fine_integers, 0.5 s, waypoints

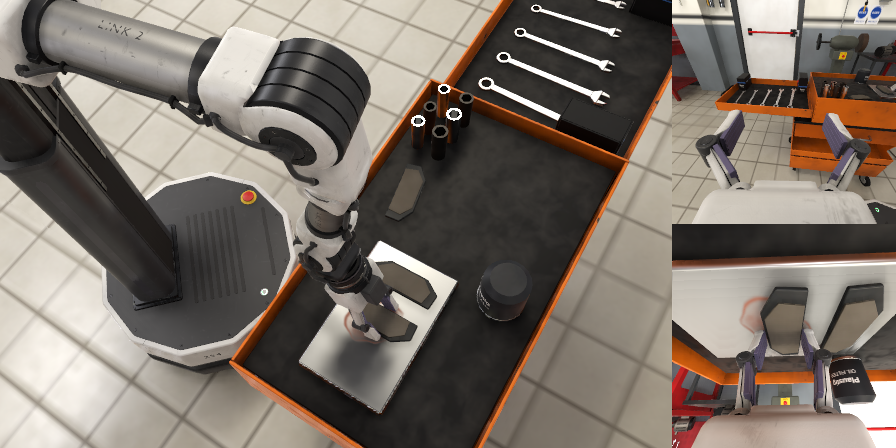R 430 -491 825, 26 -26 -93, 70 71 0, 45. L 463 328 997, 78 -63 -7, -63 -78 -2, 96. Camera 384 -814 1774, 1 47 -88, 97 -21 -10
43015,-49057,82451,10544,25802,-1995,4535,46262,32777,99662,19021,-6908,17832,9600

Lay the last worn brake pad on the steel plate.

43030,-49013,82480,10537,25770,-2002,6951,46247,32790,99663,19013,-6910,17844,9600
